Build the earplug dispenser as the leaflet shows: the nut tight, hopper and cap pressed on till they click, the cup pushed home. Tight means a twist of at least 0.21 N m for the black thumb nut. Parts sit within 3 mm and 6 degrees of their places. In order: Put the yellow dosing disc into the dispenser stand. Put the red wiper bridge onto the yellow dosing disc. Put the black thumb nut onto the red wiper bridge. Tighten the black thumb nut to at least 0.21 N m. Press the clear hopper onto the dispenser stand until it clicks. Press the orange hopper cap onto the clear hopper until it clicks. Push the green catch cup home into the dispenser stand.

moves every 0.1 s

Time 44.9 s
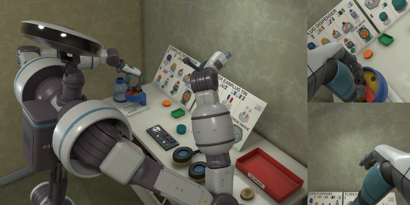C536 R558659544488555583580456541119t521486652i530630654m506630655e555732416 L470761655499600500405499468021t522464653i533423654m508423654e339686613

L500500503500529499500
L500499503500517499500
L500499503500507500500
hold
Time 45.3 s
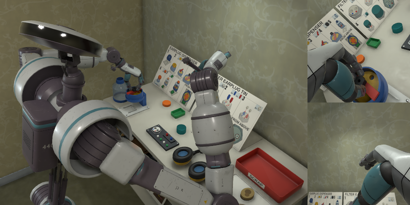C536 R558659544488555583580456541119t521486652i530630654m506630655e555732416 L470760656500600500401500489021t522464653i533423654m508424654e340688613

hold
L500500500
hold
hold
L500500501
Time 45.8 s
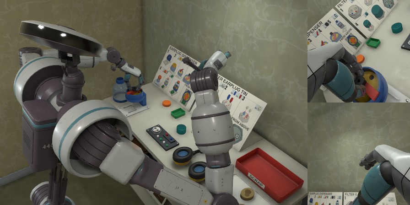C536 R558659544488555583580456541119t521486652i530630654m506630655e555732416 L470761655500600500401500489021t522464653i533423654m508424654e340688613

hold
L500500500
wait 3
Lt499492499i500504499m500503499
L500500502t500499500i500501500m500501500
L500500503t500501500i500499500m500499500
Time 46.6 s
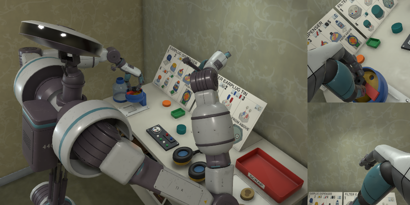C536 R558659544488555583580456541119t521486652i530630654m506630655e555732416 L470760655500600500401500489022t522465653i534422655m508423654e340688613

hold
Li500499500m500499500
Lt499501500i500499500m500498500
Lt499504500i499496500m500496500
